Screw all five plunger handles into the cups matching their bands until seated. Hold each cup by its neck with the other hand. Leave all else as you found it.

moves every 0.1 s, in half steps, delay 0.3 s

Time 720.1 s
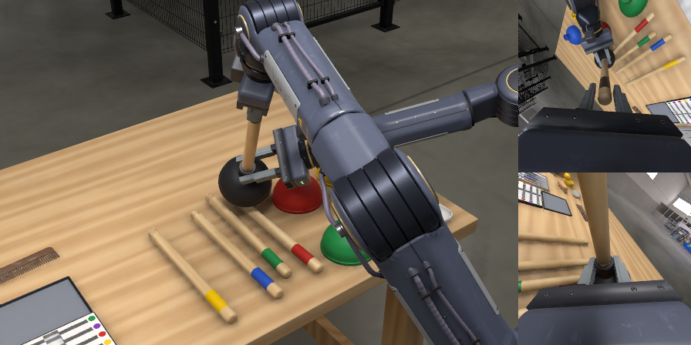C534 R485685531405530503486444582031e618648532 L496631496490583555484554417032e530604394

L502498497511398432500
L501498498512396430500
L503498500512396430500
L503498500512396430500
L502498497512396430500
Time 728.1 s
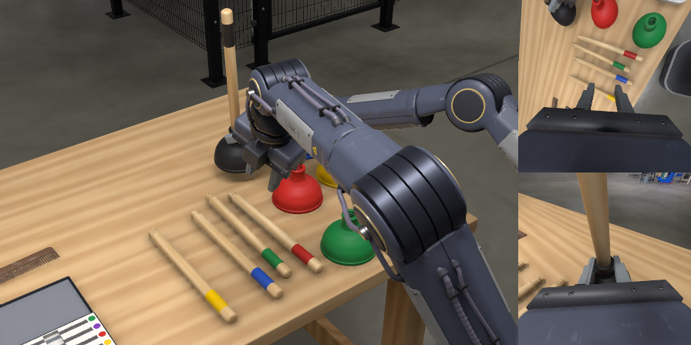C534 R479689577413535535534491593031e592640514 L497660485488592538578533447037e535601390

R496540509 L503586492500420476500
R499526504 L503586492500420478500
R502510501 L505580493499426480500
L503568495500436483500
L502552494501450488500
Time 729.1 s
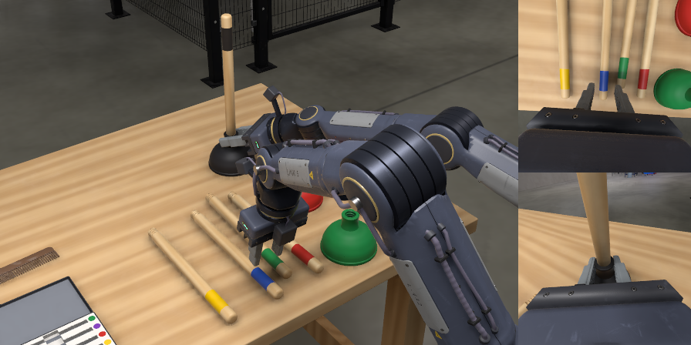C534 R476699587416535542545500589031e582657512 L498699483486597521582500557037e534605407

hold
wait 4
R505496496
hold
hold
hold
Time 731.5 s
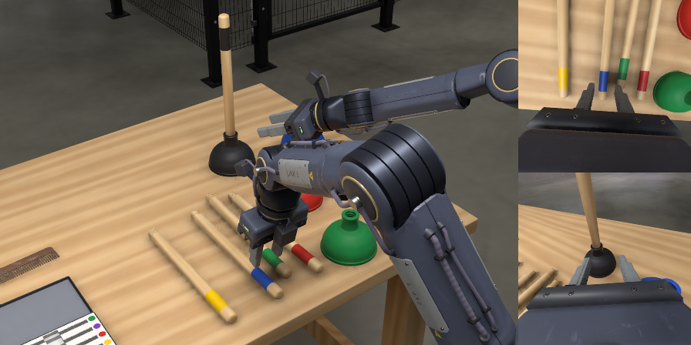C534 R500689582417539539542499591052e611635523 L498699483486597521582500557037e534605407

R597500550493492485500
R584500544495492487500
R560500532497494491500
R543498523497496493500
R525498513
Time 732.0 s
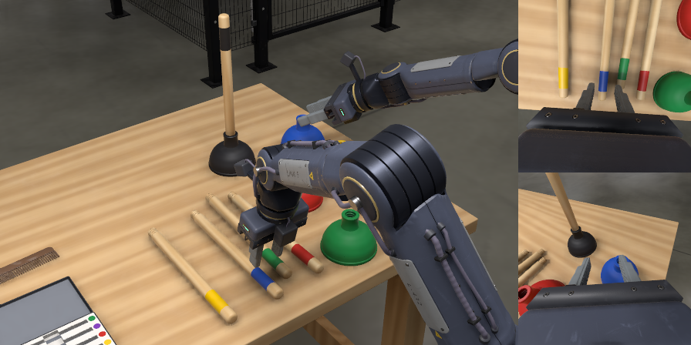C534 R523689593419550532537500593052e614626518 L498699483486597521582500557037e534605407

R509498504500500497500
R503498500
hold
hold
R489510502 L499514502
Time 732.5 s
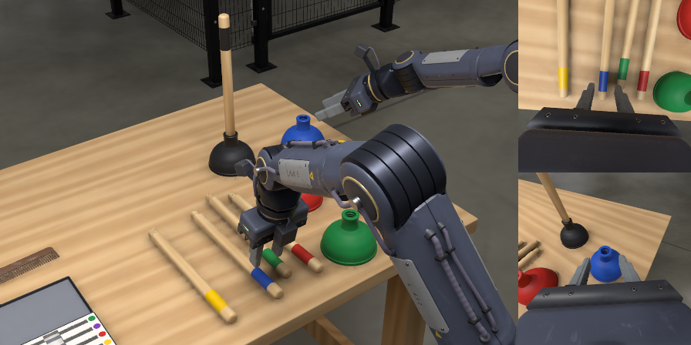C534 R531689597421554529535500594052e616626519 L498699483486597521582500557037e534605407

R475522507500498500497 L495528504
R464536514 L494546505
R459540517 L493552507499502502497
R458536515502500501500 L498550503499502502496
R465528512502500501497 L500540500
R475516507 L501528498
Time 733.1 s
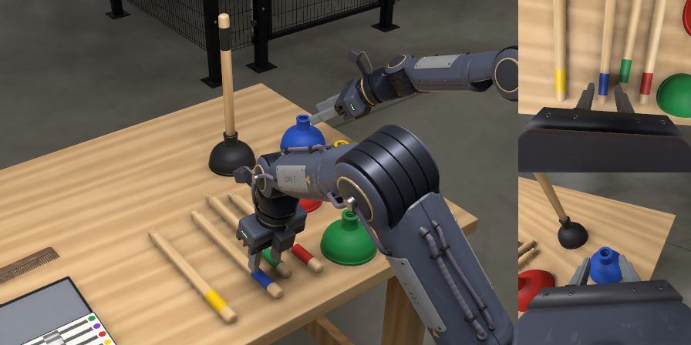C534 R526693599421555528534500594052e612631521 L497704484486597521582500557037e533607410

R485512504500500500497 L501520498
R492504501
L500502497
R500498497
R501500496502500501497 L501498498500500500497
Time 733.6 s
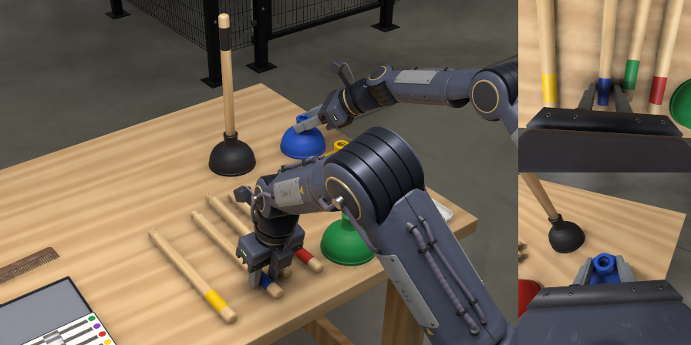C534 R518700602421554528534500594043e605641524 L496714485485597521583501556033e530610415

L501498498500500500496
R501498498500500500497
R501498498
R501498498500500500497 L501498498502500501497
hold
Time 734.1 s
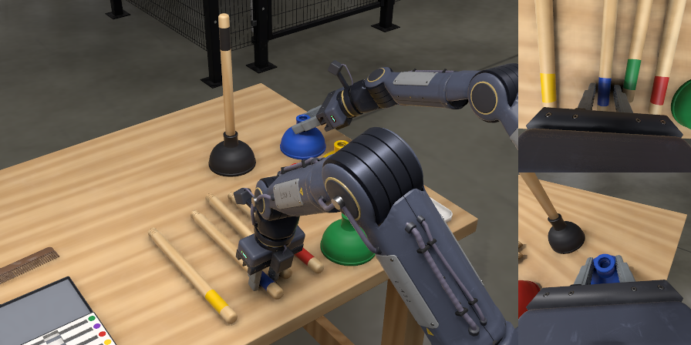C534 R518701602421554529534500594040e605641524 L496715484485597521583501556033e530610415

R501500498500500500497 L501498498500500500497
hold
L500500500500500500497
hold
hold
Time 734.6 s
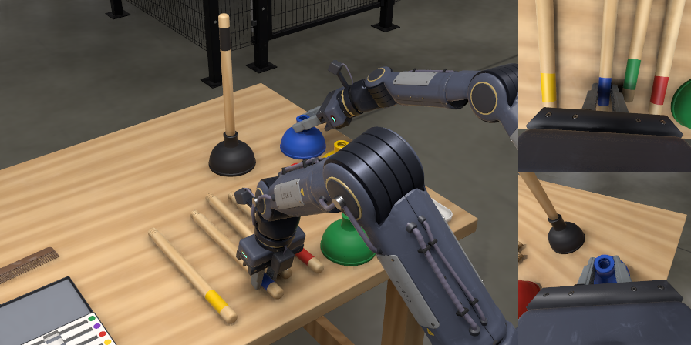C534 R518700602421554528534500594032e605642524 L496715484485597521583501556023e530610415

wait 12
R501500496
hold
hold
hold
hold
hold
hold
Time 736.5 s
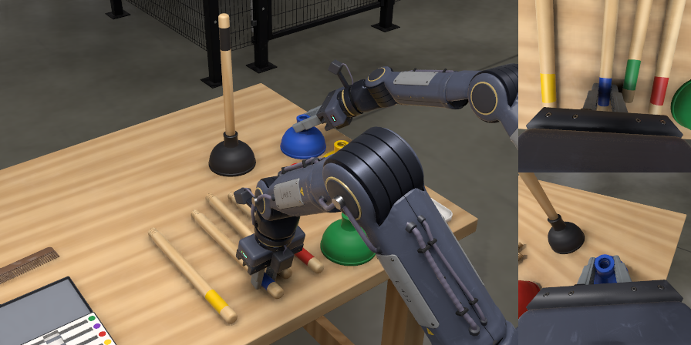C534 R518700603421554529534500594032e605642524 L496715485485597521583501556021e530610415

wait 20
L501498498
L501490498502500501500
L501478498505500503500
L498456499510500507500
L496440502514500508500
L494422508518500510500
L490412515520500514500
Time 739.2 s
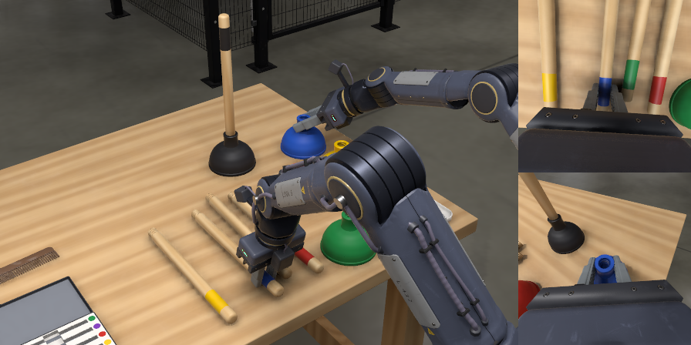C534 R518700603421554529534500594032e605642524 L496712485483596523582501557021e532608412

L486406520521500515500
R500500497500500500497 L483410525521500515500
R500500497500500500496 L480410532521500515500
L476416534520500514500
L476428534518500513500
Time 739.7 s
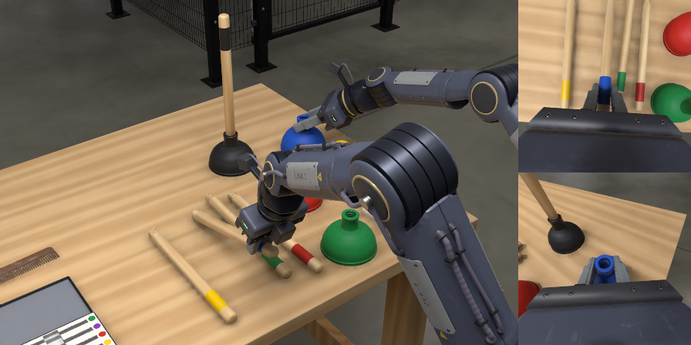C534 R518700602421554529534500594032e605642524 L494694487475590536582500557021e537603403

R500500497501500498509 L477438533516500511500
L482454526513500509500
L487470518508500506500
R500500497500500500500 L494484508505500503500
L499494502
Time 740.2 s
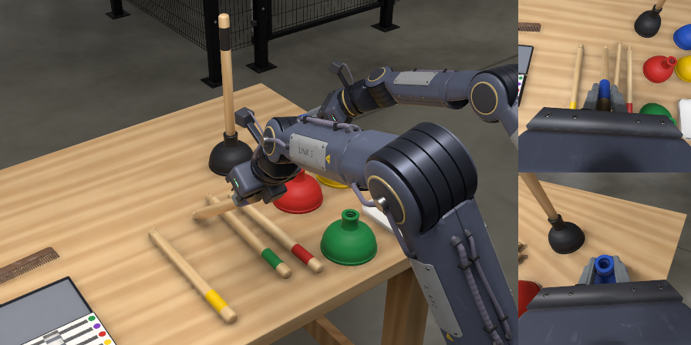C534 R518700602421554528534500594030e605642524 L488674496465579551582501557021e540600400

hold
hold
hold
hold
R500500497500500500505 L501498498500500500490
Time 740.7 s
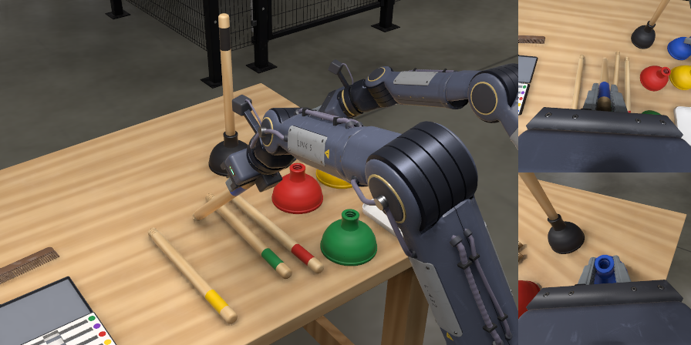C534 R518700602421554529534500594031e605642524 L486670499463576554582501557021e540600400

L501498498500500500490
L501498498500500500490
R501496496 L501496498
R501474496 L501480498
R500448493503500500500 L501460498503500500500
R493422475509494501500 L509438497505496496500
R482424449518488503500 L518426495507492490500
R468446427527480504500 L528424498511488484500
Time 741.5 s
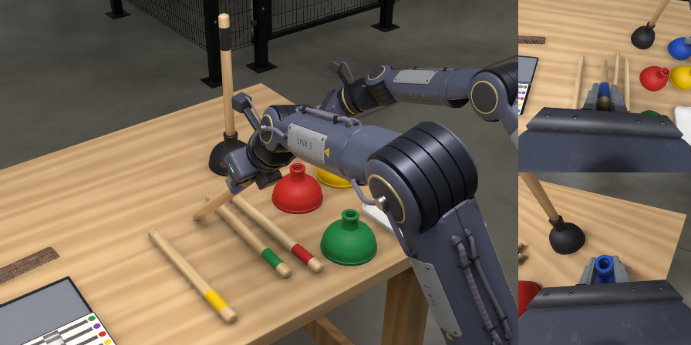C534 R518698602421554528534500594029e605641524 L486668499463576553582500557021e540600400

R459476415531476505500 L538430497513484478500
R454492409535474505500 L549434500517480473500
R454496409535476505500 L553436501518476471500
R455496408537476506500e532504520 L554436499517474468500
R459496413537478506500 L551442497516478467500
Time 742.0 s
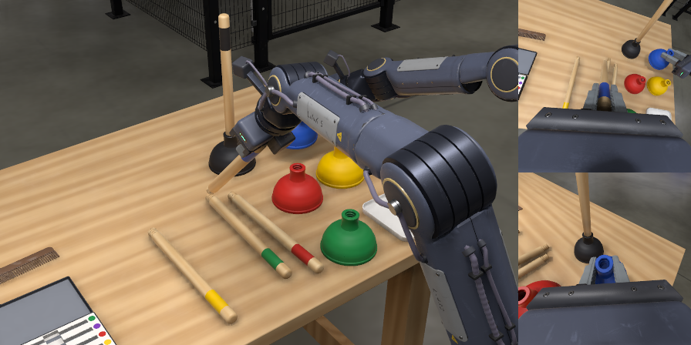C534 R510685587415546527520481596028e609629518 L493650499468576556575485564021e543598394

R467496428530482506500 L543452498513482475500
R475496448522486503500 L530466499508488481500
R479498456518488503500 L524472500508490486500
R479500456516490501500 L521472498506490487500
R480498455517490504500 L524474500508490486500
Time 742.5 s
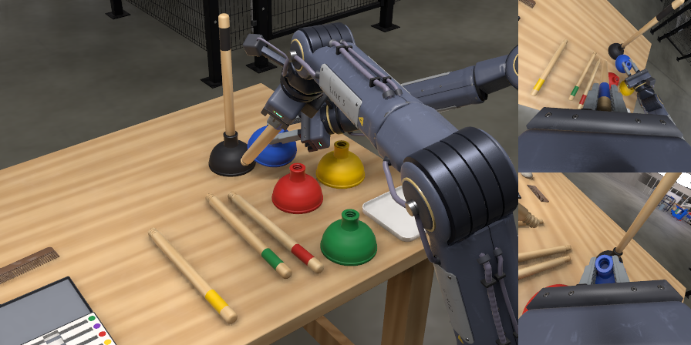C534 R500684566409534523505454589028e619631524 L505636499476576561554459573021e547596390

R476494447523488506500 L525480510507488483500
R475490448526490508500 L519492518507488483500
R475488451521492508500 L508506520
R484492464514494505500 L499514516
R492494480508496503500 L496510509
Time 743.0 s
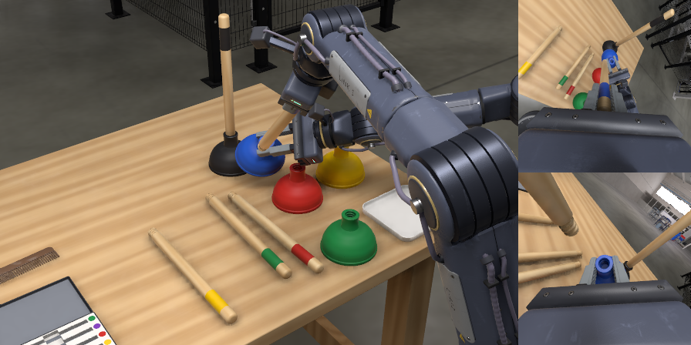C534 R493684553406527519498438578028e626657538 L511630501481575563538447575021e548596390

L499504502
hold
hold
L501498498
hold
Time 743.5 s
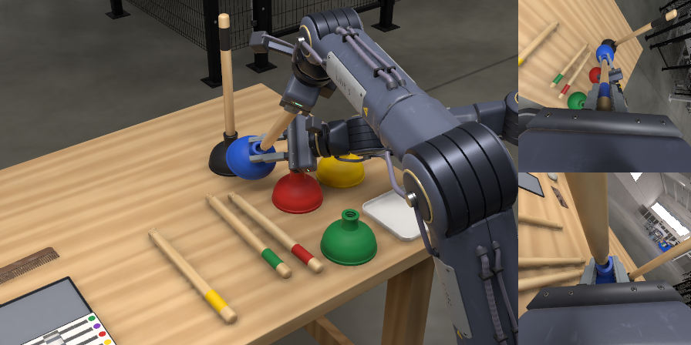C534 R491684549405524518497433574027e625663539 L511632504481575564537446575021e548596392

hold
hold
hold
R500500497
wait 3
L494500501
L487502505
L488504506
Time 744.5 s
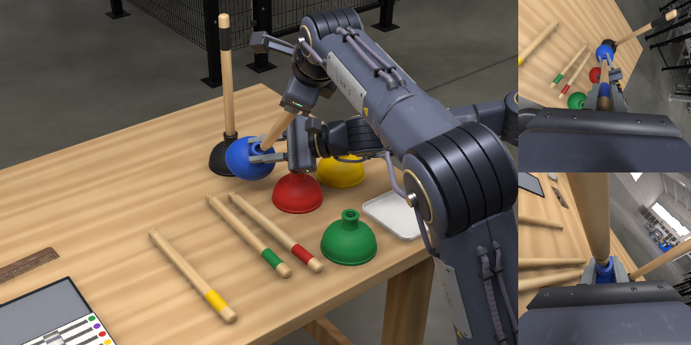C534 R491684548405524518497433574027e625663539 L511632504481575563537446575021e548596393

L494506505
R501496498 L499506504
L498506503
L499504502
L499502502
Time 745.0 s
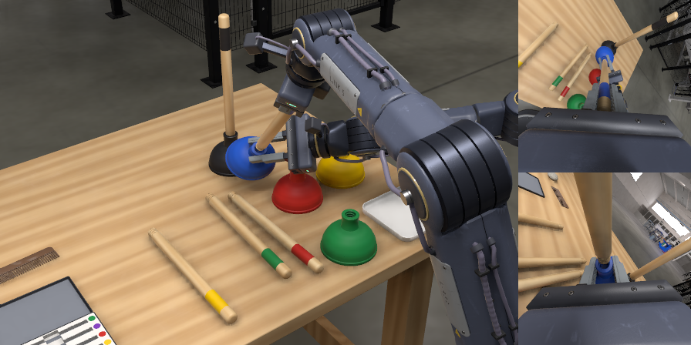C534 R491684548405524518497433574027e625663539 L508634506481575564537446575021e547597394

L500502503
L500502503499502502500
L500500503495516514500
L502498501491532528500
L502498501489542536500
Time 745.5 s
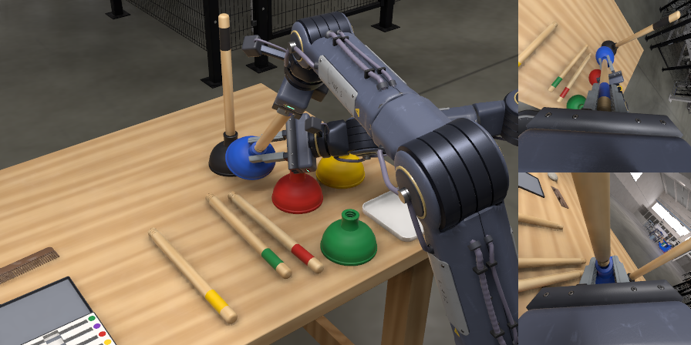C534 R491684548405524518497433574027e625663539 L508635507481575563537446575021e546597396

L503498502488542538500
L503498502487544540500
L505498503486546541500
L504500501486548541500
L504500501486548541500
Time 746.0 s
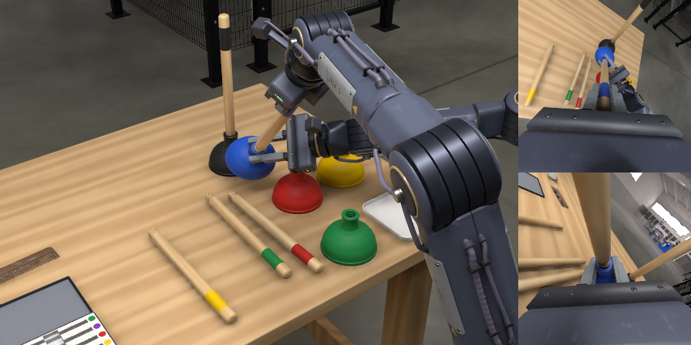C534 R491684549405524518497433574027e625663539 L508635508480576562570467563021e545597397

L504500501484550545500
L506500502482556551500
L507502500481562555500
L506502499480566560500
L507504497478572563500
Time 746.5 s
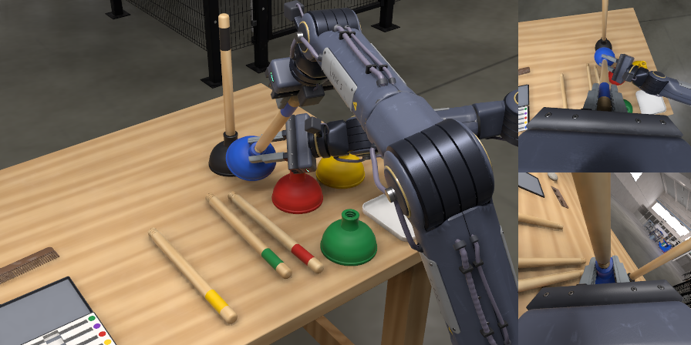C534 R491684549405524518497433574028e625663539 L509635509478576561596507527021e544598398

L507504497475578571500
L507504497472584575500
L506504495472584575500
L505504493474582572500
L503504492474578569500
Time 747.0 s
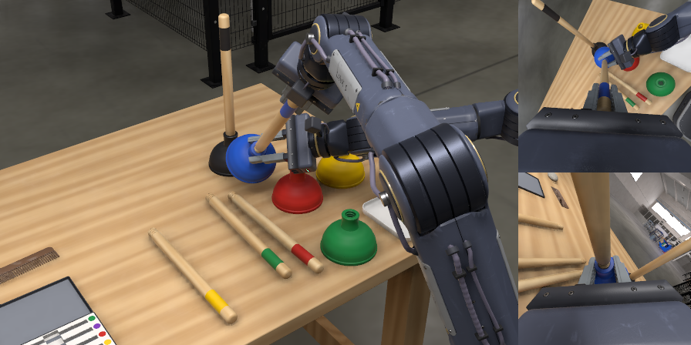C534 R491684548405524518497433574031e625663539 L511637509474575561572557461021e542599396

L500504493475574568500
R501498498503500500500 L499504492475576568500
L499502492476574566500
L499500492476574566500
L500498490476574566500
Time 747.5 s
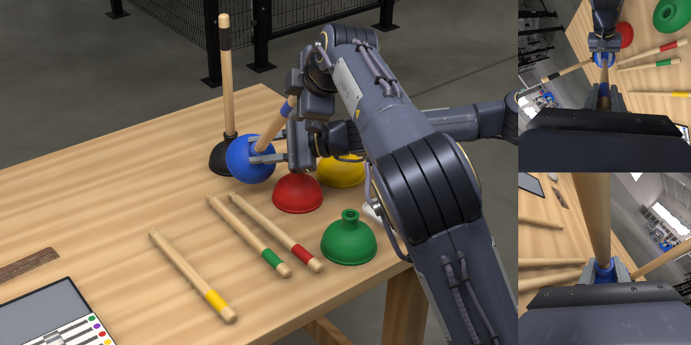C534 R491684548405524518497433574031e625663539 L511638508472572564486563424021e540599393

L498494489475570563500
L500494490483546542500
hold
hold
R502502504503502500500
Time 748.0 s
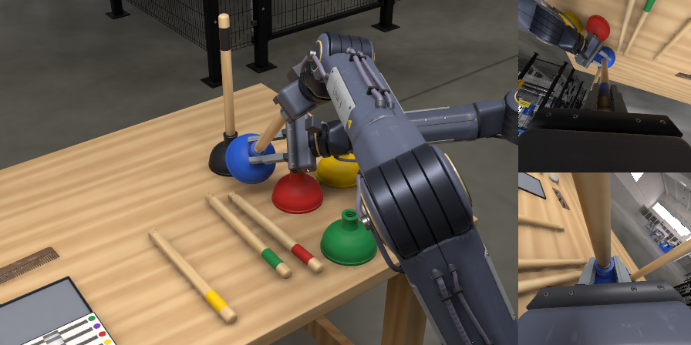C534 R491683548405524518497433574031e625662538 L510638506474570567417519448021e537600389

hold
hold
L501498498
hold
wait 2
L501498498
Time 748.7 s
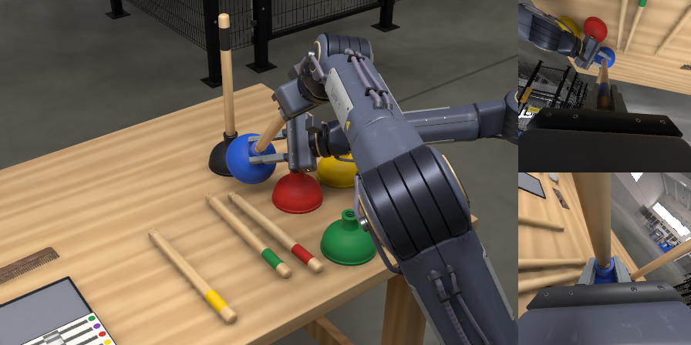C534 R491684548405524518497433574032e625662539 L510639506475570567415516450021e536601389

hold
hold
hold
L501498498
hold
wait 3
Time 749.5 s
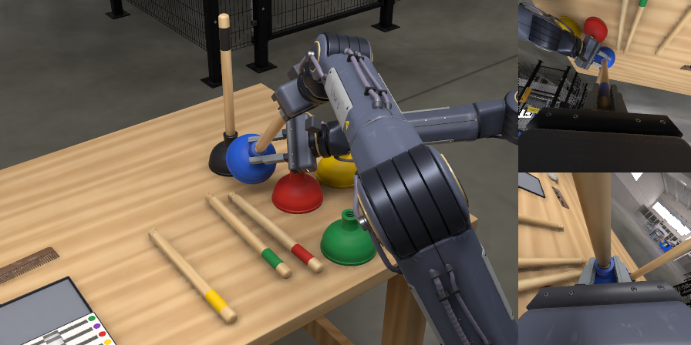C534 R491684548405524518497433574032e625662538 L510639507475570567415516450021e536601390

R501496498504500501490 L501498496500500500511
hold
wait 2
R501498498497500500500 L502496497506486487500
L505490493516454460500
L506486492523428436500
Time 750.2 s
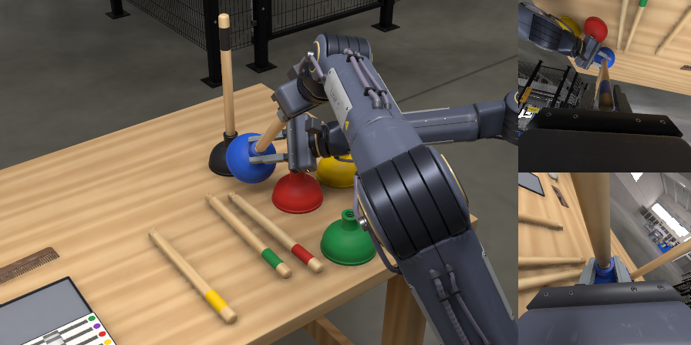C534 R491684548405524519497432573031e625663539 L510639507475570567415516450032e536601390

L507488493525416425500
L505490496528414422500
L505490496529416423500
L505492496528416425500
L502494497529416423500
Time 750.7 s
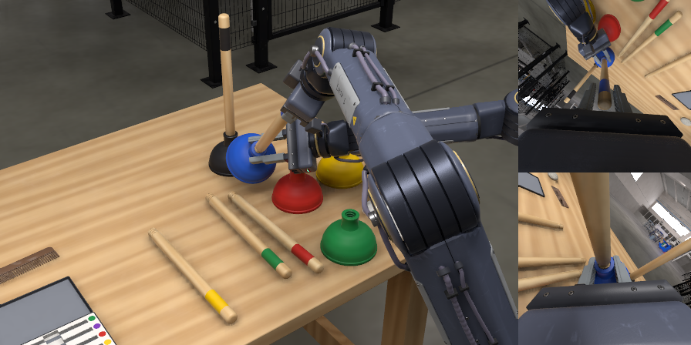C534 R491684549405524518497432574031e625663539 L511637506473571565456551426032e539599390

L501496498531416424500
L500498497531416424500
L501498498530416426500
L501500498530414426500
L501500498531414424500
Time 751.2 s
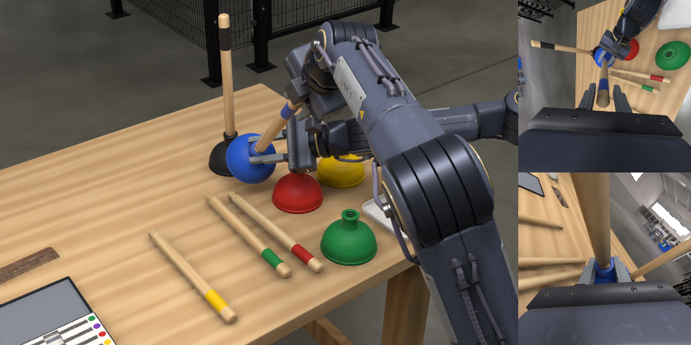C534 R491684549405524518497432574031e625663539 L512635505474572564553566447032e542598391

L504500498532414422500
L502498497531416424500
L501498498531414424500
L501498498531414424500
L501498498531416424500
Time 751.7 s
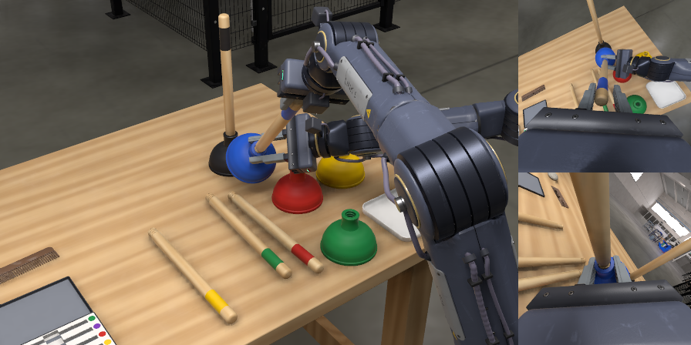C534 R491684549405524518497432574031e625663539 L512636505474572564596516522032e546597391

L501498498531416424500
L501498498530416426500
L502500497531414424500
L502498497530416426500
L501498496531416424500
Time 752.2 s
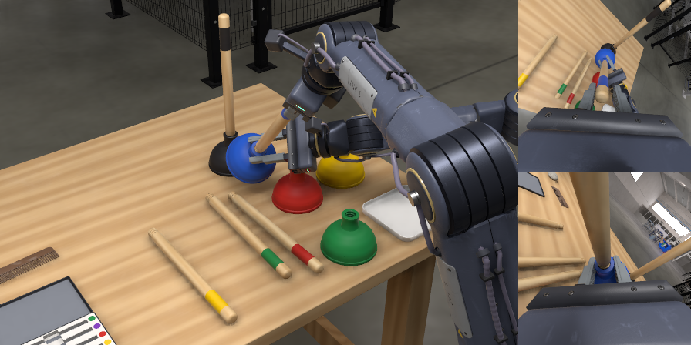C534 R491684549405524518497432574031e625663539 L512635506474572564543449575032e549596392

L501498498531416427500
L501500498531416427500
L501498498531414424500
L500498497523430438468
L501498498514462466500
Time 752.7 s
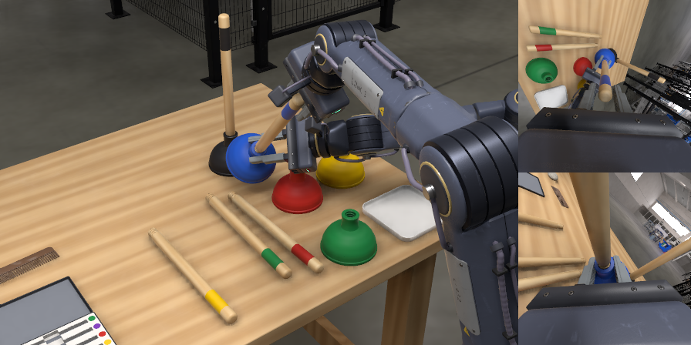C534 R491684549405524518497432574031e625663539 L512635505474572564446434553032e552595393

hold
hold
hold
hold
L502498497494516515500
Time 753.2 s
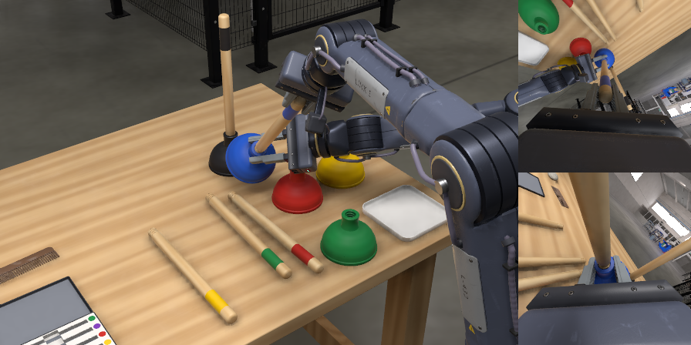C534 R491684549405524518497432573031e625663539 L512635506474572564408461507021e555594394

L501498498482548543500
L500500497472576568500
L500500497468588578500
L500498497468590580500
L501498498468588580500
